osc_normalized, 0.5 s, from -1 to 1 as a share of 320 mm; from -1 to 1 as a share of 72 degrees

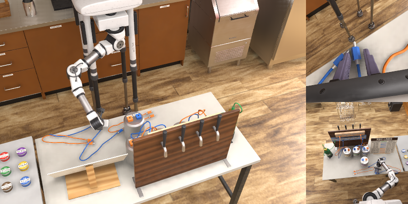R 570 -218 761, -62 26 -74, 38 92 0, 29. Base. Camera 2066 -445 2450, -66 26 -71, 36 93 1

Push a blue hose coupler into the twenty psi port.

[-0.005, 0.003, -0.006, 0.000, 0.000, 0.000, 0.46, 0.000, 0.000, 0.000]
